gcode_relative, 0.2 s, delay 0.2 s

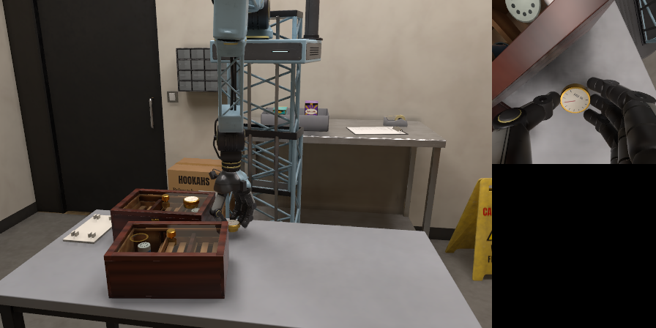R 440 70 856, 1 0 -100, -89 46 -1, 47, tips 0 -34 175, 30 29 177, 0 36 179, -30 29 177. Base. Camera 1521 530 1394, -90 -34 -28, -35 94 0

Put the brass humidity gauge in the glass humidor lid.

G91 G1 X6.0 Y-2.5 Z40.7 A0.0 B0.2 C0.0 S32.2
